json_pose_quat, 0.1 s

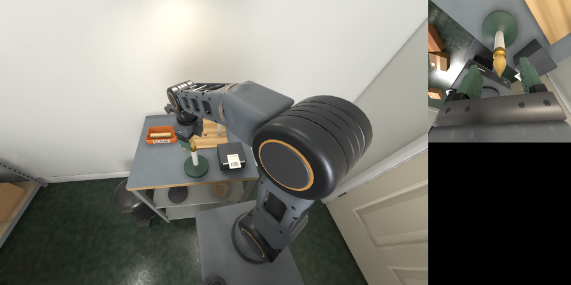R 390 166 214, -1 0 -100, 76 -65 0, 65. Base. Camera 14 152 652, 61 -12 -78, -19 -98 0
{"arm": {"position": [0.390, 0.166, 0.214], "rotation": [0.000, 0.907, 0.421, -0.004], "gripper": 0.065}, "base": [0.000, 0.000, 0.000]}

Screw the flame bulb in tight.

{"arm": {"position": [0.379, 0.160, 0.253], "gripper": 0.070}}
